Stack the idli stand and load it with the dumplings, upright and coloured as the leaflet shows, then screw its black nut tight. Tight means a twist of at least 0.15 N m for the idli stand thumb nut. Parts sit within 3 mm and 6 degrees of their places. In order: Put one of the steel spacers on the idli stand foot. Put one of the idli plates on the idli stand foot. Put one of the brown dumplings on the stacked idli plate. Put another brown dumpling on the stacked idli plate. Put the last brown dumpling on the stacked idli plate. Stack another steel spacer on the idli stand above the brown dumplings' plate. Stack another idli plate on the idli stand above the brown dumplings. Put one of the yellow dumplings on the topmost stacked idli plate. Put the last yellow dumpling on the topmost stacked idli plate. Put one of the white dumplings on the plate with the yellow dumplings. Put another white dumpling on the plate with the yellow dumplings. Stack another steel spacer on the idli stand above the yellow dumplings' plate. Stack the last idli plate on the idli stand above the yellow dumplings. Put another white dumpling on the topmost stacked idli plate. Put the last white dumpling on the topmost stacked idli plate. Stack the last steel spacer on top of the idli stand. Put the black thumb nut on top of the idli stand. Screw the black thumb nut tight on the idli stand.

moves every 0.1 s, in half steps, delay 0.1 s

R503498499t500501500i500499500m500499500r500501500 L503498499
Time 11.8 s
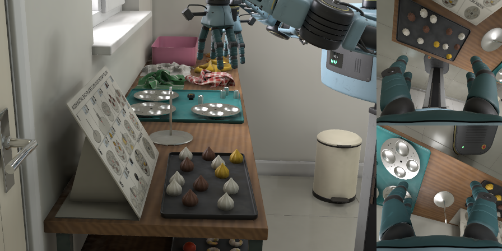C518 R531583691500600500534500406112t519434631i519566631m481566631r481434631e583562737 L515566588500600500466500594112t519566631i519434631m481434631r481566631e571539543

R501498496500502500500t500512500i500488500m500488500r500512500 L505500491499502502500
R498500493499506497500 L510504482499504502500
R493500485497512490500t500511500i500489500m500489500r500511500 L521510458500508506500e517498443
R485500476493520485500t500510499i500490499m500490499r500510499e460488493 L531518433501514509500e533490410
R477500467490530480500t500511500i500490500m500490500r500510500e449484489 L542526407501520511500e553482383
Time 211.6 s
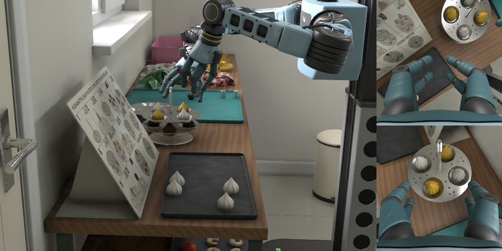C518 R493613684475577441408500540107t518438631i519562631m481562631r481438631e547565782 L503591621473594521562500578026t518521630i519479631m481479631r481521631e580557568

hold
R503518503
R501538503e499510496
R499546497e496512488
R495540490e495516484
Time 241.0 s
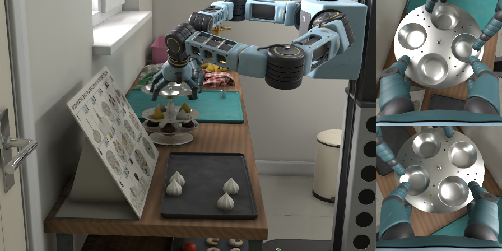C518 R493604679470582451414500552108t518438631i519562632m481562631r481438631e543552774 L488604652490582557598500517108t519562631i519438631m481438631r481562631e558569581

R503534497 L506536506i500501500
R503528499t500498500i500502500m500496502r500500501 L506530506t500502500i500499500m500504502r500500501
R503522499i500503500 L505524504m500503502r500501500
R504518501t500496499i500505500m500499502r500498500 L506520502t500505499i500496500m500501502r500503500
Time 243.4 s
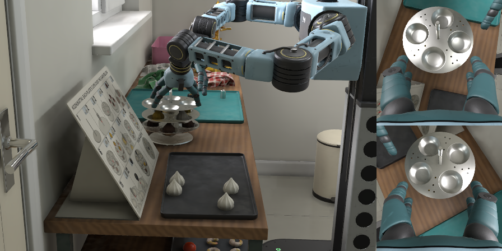C518 R496607684471582451414500551112t518434631i519566631m481566631r481434631e545553780 L489607646491582557599500516112t518567631i519434631m481434631r481566631e561570578

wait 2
R503498503 L503498503
R501500504 L502498505
hold
R501500504
hold
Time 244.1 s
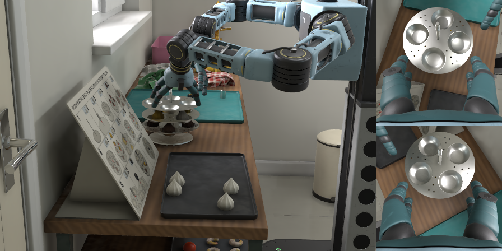C518 R496607684471582451414500551112t518434631i519566631m481566631r481434631e546553780 L489607646491582557599500516112t518567631i519434631m481434631r481566631e561570579

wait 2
R506488506 L503488497
R508476513 L506476489500498500500t500494500i500506500m500506500r500494500
R514460532500502500500 L512470472496496499500t500487500i500512500m500512500r500488500
R517452556503506499500e526476543 L521472452492492497500m500512500
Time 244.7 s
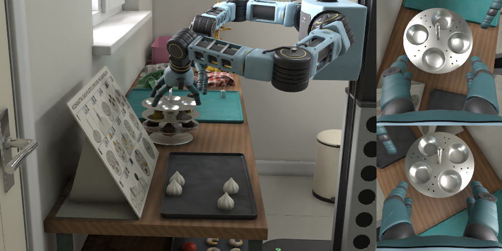C518 R496606685471582451414500551112t518434631i519566631m481566631r481434631e546552781 L489606646491582557599500516112t518565632i519435631m481435631r481565631e562570578

R522454586504512495500e539474560 L532488424487488495500t500490499i500510499m500511499r500489499
R524460610506516494500e553472573 L542506402482482492500t500490499i500510499m500511499r500490499
R526466627507520492500 L550522384476478490500t500489500i500511500m500511500r500489500
R528470636510522491500 L553530374475476487500t500488500i500512500m500513500r500488500
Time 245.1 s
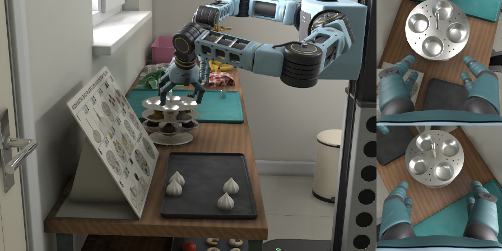C518 R498600694470583453416500554112t518434631i519566631m481566631r481434631e551549789 L492603638489584553598499521089t518552631i519447631m481448631r481553631e568566574

R528470641510522491500 L556534371473476487500t500488500i500512500m500513500r500488500
R528470641510522491500 L557536369473476487500t500488500i500512500m500512500r500488500
R528472642510522491500 L557536369473476487500t500488500i500512500m500512500r500488500
R528472641510522489500e582498557 L557536369473476487500t500489500i500512500m500512500r500488500
